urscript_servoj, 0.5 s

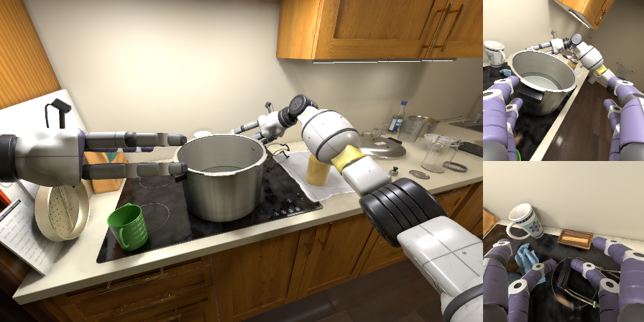R joints 83 -5 -38 32 -112 64 -109, 1091 105 1045, 42 67 -62, 72 -66 -23, 187, tips 29 -132 230, 29 81 235, -29 31 235, -29 -31 235. L joints 18 120 -8 144 0 2 -130, 562 285 1213, 68 -67 -29, -56 -73 39, 202, tips 29 117 235, 29 -117 234, -29 -117 234, -29 117 234. Torso joints 554. Camera 160 13 1445, 86 12 -49, 14 -99 0
servoj([1.4430, -0.0855, -0.6639, 0.5575, -1.9558, 1.1191, -1.8963]) # right
rq_move(18) # right
set_thumb([0.029, -0.132, 0.230]) # right
set_index([0.029, 0.081, 0.235]) # right
set_middle([-0.029, 0.031, 0.235]) # right
set_ring([-0.029, -0.031, 0.235]) # right
servoj([0.3222, 2.1019, -0.1462, 2.5110, 0.0084, 0.0380, -2.2615]) # left
rq_move(0) # left
set_thumb([0.029, 0.117, 0.235]) # left
set_index([0.029, -0.117, 0.234]) # left
set_middle([-0.029, -0.117, 0.234]) # left
set_ring([-0.029, 0.117, 0.234]) # left
set_torso([0.554])

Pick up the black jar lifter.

servoj([1.4128, -0.0949, -0.6579, 0.5539, -1.9743, 1.1593, -1.8910]) # right
servoj([0.3248, 2.1049, -0.1444, 2.5092, 0.0108, 0.0414, -2.2589]) # left
set_torso([0.552])
